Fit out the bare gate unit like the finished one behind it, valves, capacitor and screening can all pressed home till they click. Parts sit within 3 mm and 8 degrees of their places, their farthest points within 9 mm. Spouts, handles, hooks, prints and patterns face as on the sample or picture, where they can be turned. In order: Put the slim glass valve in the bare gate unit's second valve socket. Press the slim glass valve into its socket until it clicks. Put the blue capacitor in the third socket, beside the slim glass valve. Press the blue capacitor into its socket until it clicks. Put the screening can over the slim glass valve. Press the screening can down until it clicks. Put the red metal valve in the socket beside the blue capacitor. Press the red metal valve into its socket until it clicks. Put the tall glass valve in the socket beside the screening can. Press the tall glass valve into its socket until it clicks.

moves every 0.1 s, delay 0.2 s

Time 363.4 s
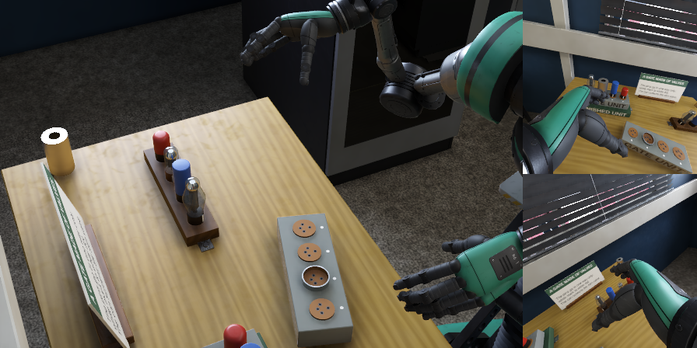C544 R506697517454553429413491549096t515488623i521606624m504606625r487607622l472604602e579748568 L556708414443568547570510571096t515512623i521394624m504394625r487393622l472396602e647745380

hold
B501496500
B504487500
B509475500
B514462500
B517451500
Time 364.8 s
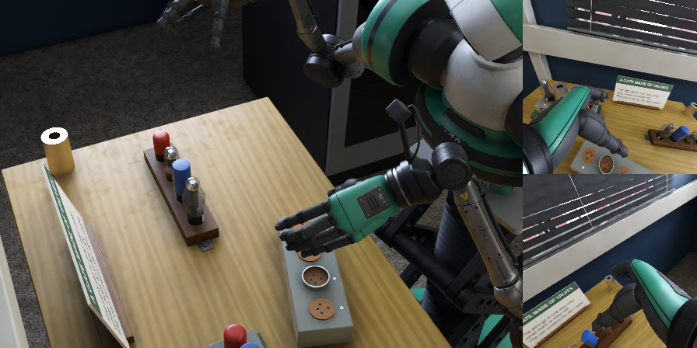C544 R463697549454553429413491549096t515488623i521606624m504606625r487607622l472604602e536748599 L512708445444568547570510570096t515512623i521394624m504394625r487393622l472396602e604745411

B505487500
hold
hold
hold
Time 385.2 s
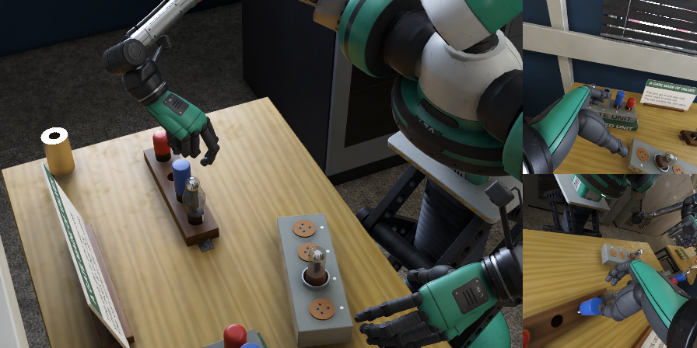C544 R465737506502600498593498463045t515517624i523577625m506576625r490540566l479539560e489681577 L541708400443568547570510571096t515512623i521394624m504394625r487393622l472396602e632747413

R498500501501499501500
hold
R500500500
hold
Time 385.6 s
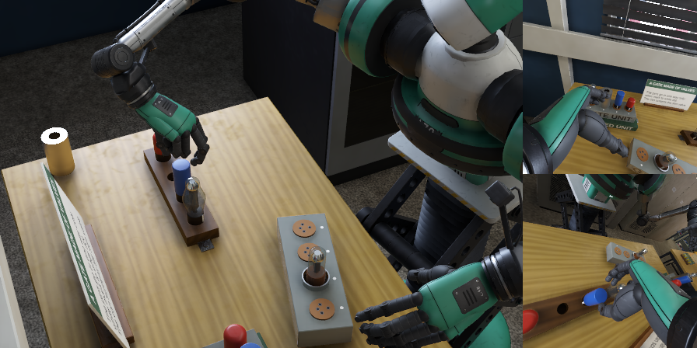C544 R462738507501600499594499466045t515517624i523577625m506576625r490540566l479539560e489680575 L541708400443568547570510571096t515512623i521394624m504394625r487393622l472396602e632747413

hold
R500503500
R499506500
R499511500
R498514500
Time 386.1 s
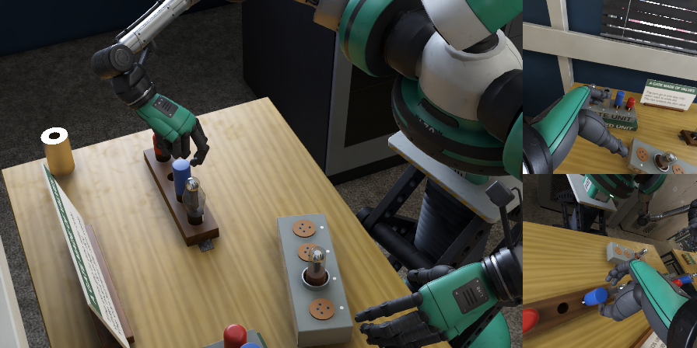C544 R462739507501600499594499466045t515517624i523577625m506576625r490540566l479539560e489680574 L541708400443568547570510571096t515512623i521394624m504394625r487393622l472396602e632747413

R499516500
R500515500t500503500i500498500m500497500
R500511500t500505500i500496500m500495500
R500506500i500496500m500495500
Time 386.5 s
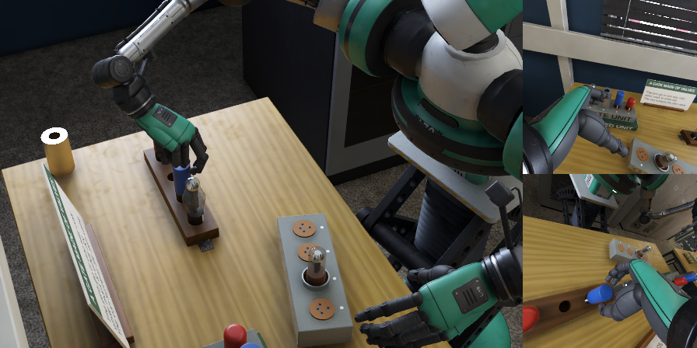C544 R462745507501600499594499466044t515517624i523576625m506576625r490540566l479539560e489682574 L541708400443568547570510571096t515512623i521394624m504394625r487393622l472396602e632747413

Rt500504500i500496500m500495500
Rt500504500i501496500m500495500
Rt500504500i501496500m500495500
Rt500504500i500496500m500495500
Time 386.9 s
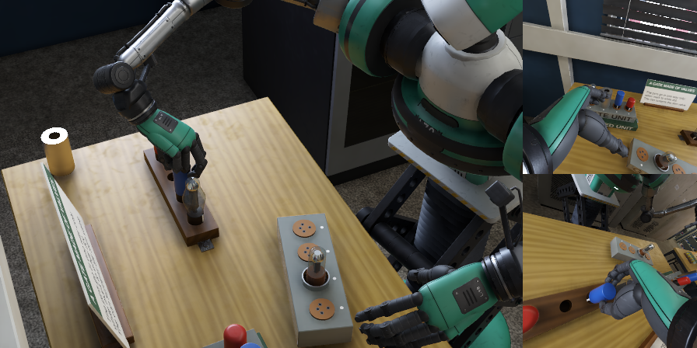C544 R462747507501600499594499466032t515523624i523571625m506569626r490540566l479539560e488682574 L541708400443568547570510571096t515512623i521394624m504394625r487393622l472396602e632747413

Rt500499500i500495500m500500499
Rt500502500i499500500m500498499
Rt500509498i499498499m500496498r500500499l500500499
Rt501516497i499496499m500493498r500500497l500500497
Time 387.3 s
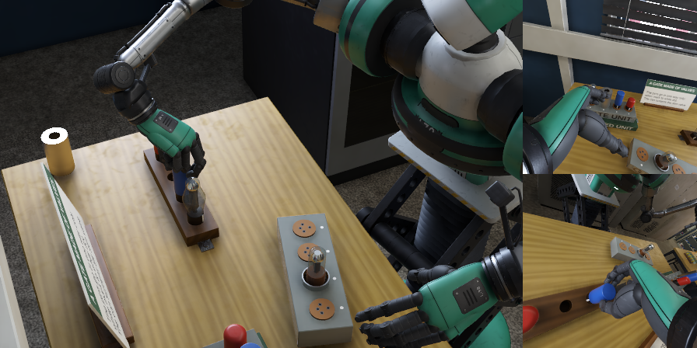C544 R462747507501600499594499466030t515522625i524568626m506568625r490540566l479539560e488682574 L541708400443568547570510571096t515512623i521394624m504394625r487393622l472396602e632747413

Rt501513497l501500497
Ri500494499m500493498r500500497
Rt501512497m500492498r500500497l501501497
Rt501513497
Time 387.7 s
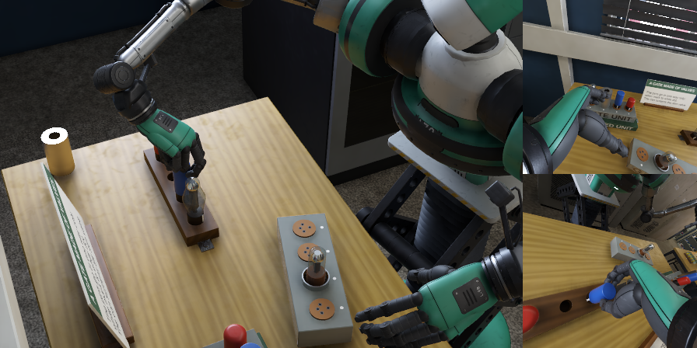C544 R462747507501600499594499466028t515525624i524569625m506567625r490540563l479539557e488682574 L541708400443568547570510571096t515512623i521394624m504394625r487393622l472396602e632747413

R500498500r500500497l500500498
R500496500i499494498r500501497l500500498
R500492500t501514496m499492497l500500498
R501481500500501500500r500501498l500501498
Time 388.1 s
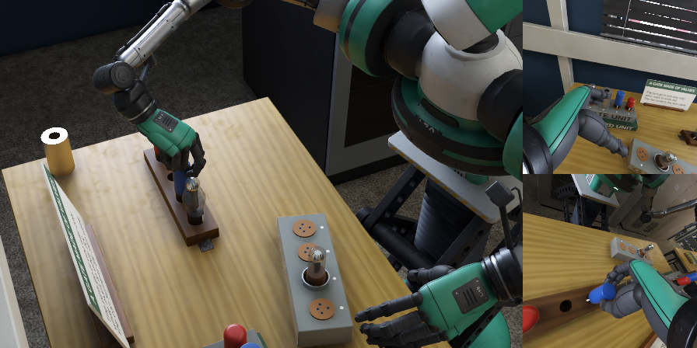C544 R462746507501600499594499466028t515525624i524568625m507567626r490540559l479540554e488682574 L541708400443568547570510571096t515512623i521394624m504394625r487393622l472396602e632747413

R503470500500502500500t501515496r500501498l500501498
R509464500500506500500t501516496i499493499m500492497
R517465499500512500500t501517496m500491497r500501499l500501499
R526471497500519500500r499501499
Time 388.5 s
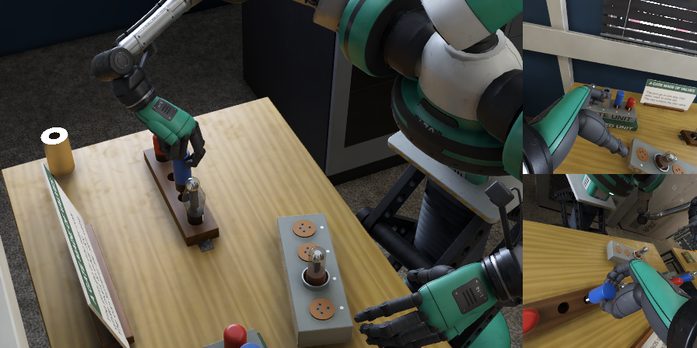C544 R463736507501600499593499463027t515525624i524568625m506567625r490541557l478541552e490679576 L541708400443568547570510571096t515512623i521394624m504394625r487393622l472396602e632747413

R532479496500523500500i499492498
R534488493500526499500r499501499
R534494490500527499500
R533498488500528500500
